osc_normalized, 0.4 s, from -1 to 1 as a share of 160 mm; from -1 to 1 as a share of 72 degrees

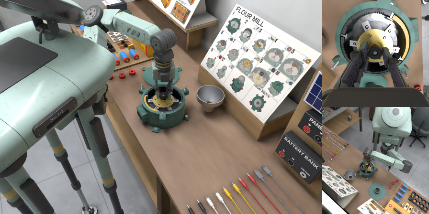R 451 -181 919, 0 0 -100, -63 77 0, 30. Base. Camera -224 -598 1651, 59 38 -71, 53 -85 0

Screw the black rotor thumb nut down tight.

[0.003, -0.003, -0.001, 0.002, -0.001, -0.697, 0.99, 0.000, 0.000, 0.000]
